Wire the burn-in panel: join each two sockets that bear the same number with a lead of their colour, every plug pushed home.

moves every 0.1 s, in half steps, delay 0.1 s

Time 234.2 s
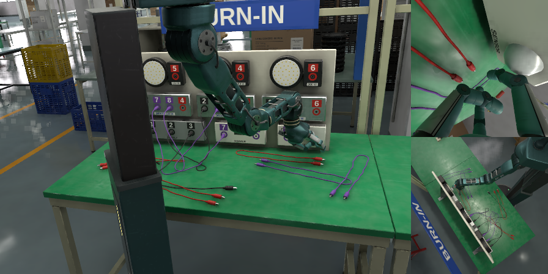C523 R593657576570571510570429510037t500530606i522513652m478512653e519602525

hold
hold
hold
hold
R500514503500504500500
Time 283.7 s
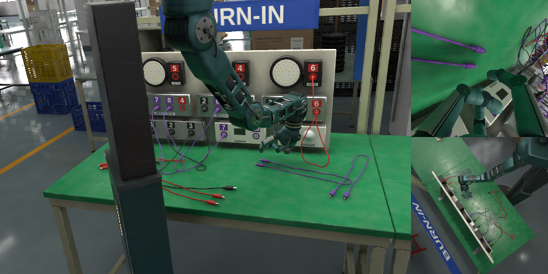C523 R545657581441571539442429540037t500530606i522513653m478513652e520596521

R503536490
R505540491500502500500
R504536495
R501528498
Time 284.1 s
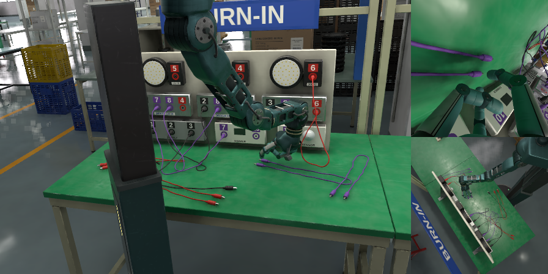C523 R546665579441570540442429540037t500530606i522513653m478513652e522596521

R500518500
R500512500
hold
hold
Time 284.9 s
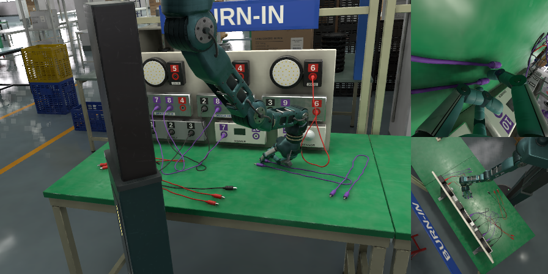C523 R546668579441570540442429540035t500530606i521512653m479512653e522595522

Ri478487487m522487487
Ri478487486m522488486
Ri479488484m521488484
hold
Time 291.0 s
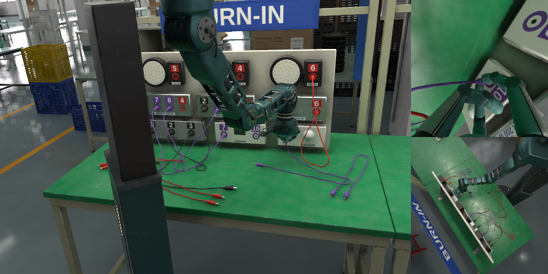C523 R567652592518579558524439576020t500530606i511506649m489506649e516597524

R501498506500502500500
R502498507
R502498510
R504498511
R504498511
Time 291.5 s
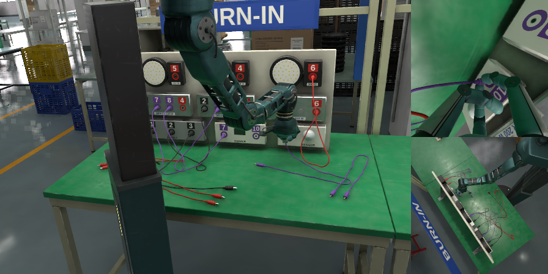C523 R567652593518580557525440576020t500530606i511506649m489506649e516597524

R502500510
hold
R501498506
R502498504
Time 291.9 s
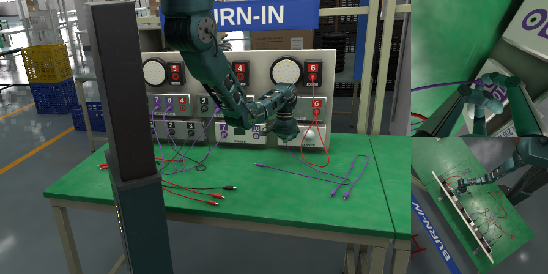C523 R567652593518580557525440576020t500530606i511506649m489506649e516597525

R502500501
hold
hold
Ri511506498m489506498
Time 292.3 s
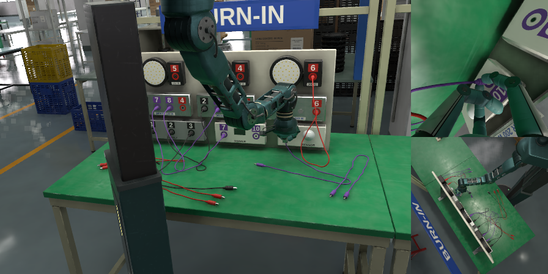C523 R567652593518580558525439576020t500530606i511506649m489506649e516597524

hold
Ri511506498m489506498
R498500499i512507502m488507502
Ri504503504m495503504
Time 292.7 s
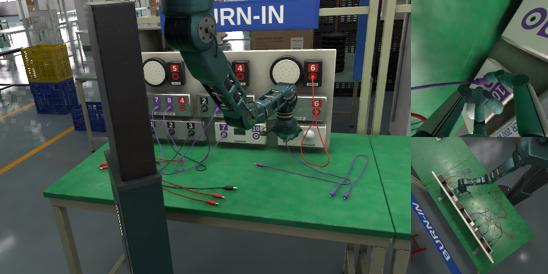C523 R567652593518579558524439576034t500530606i520511647m481511646e516597524

Ri500500505m499500505
hold
Ri497498502m503498502
hold
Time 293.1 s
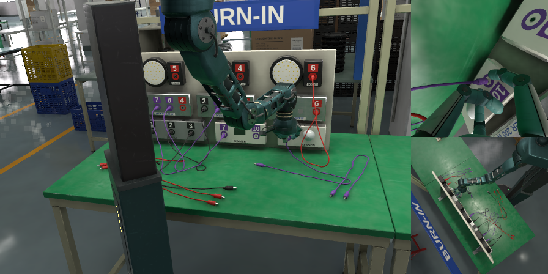C523 R567652593518579558524439576040t500530606i523514652m476514651e516597524

hold
hold
R498502490504500498500
R497504482510498498500
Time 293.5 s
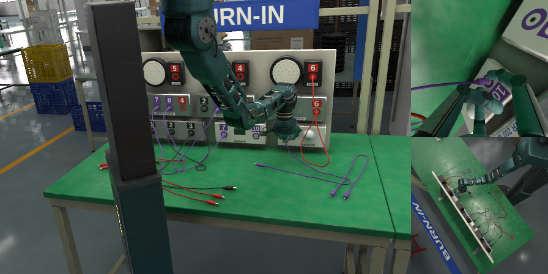C523 R567652593519579559524438575038t500530606i522513652m478513652e516598523

R495504478512498497500
R493504479511498496500
R493504479511498496500
R495504481511498496500
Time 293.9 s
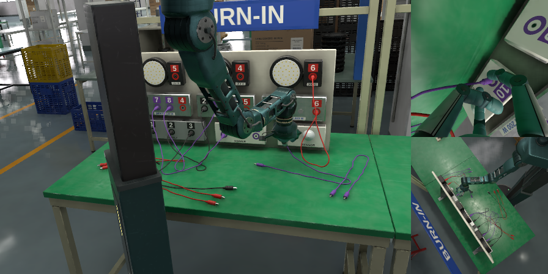C523 R566653588520573565521432570037t500530606i522513652m478513652e512602516

R496502486
R498500496503500500500
R500500500
hold
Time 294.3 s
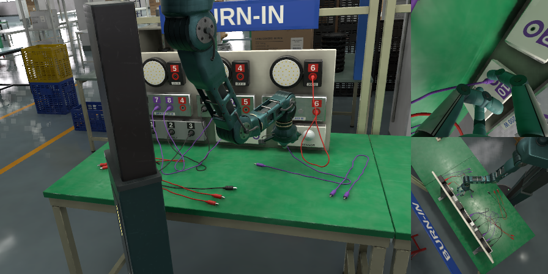C523 R565653587520571568521429568037t500530606i522513652m478513652e510604514

hold
hold
Ri491495500m510494500
Ri480488492m520489492
Ri479488489m521488489
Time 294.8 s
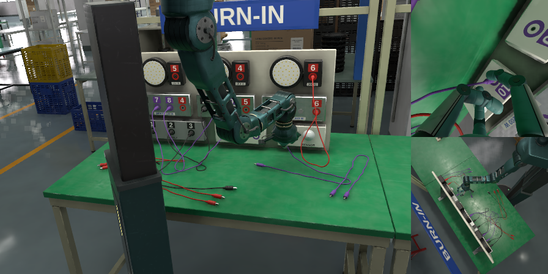C523 R565653587520571568521429568031t500530606i518510652m483510652e510604514

Ri479488486m521488486
hold
Rm515491490
hold
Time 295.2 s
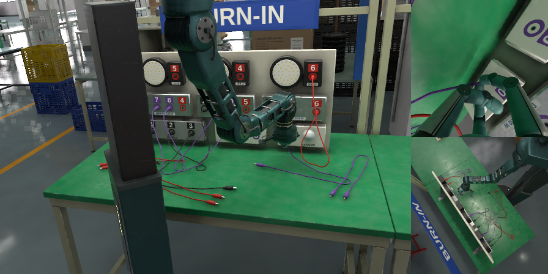C523 R565653587520571568521429568015t500530606i508504648m492504647e510604514

hold
hold
R500502500
R502502504
R504500511
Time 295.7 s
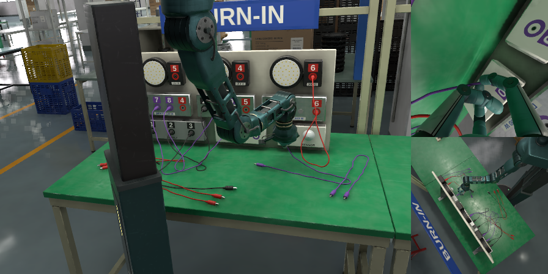C523 R565654587520571568521430568015t500530606i508504648m492504647e510603514

R505500519i480489484
R509500527i480489483
R511498532m519489486
R511494537m519489486
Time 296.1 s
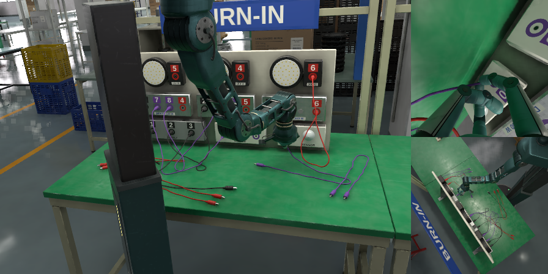C523 R566654588520572567521430569015t500530606i507504647m493504646e511603516

R513494541
R510496539
R509498533
hold
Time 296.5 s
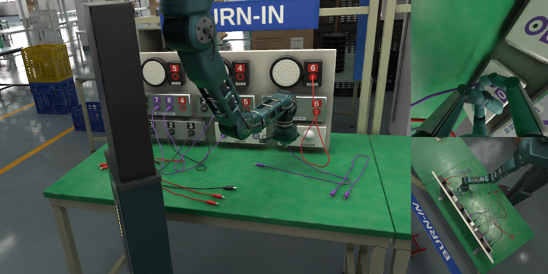C523 R566654589520572567521430569015t500530606i507504645m493504645e512602517

R509498530
R507498521
R504498508
R500498500
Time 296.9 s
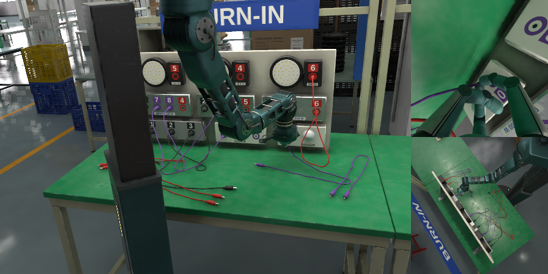C523 R566654589520571567521430568015t500530606i507504646m493504645e512602516

R498498493
R498498493
R499498494
hold
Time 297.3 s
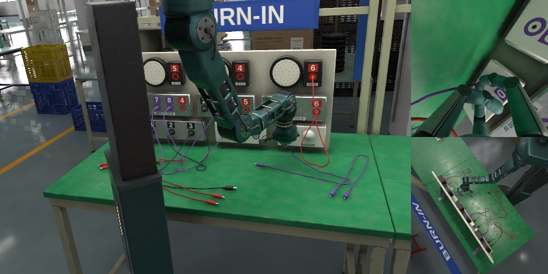C523 R566653589520571568520429568015t500530606i508504646m493504646e511603515

hold
Ri499500502m498501504
Ri515508506m485508506
hold
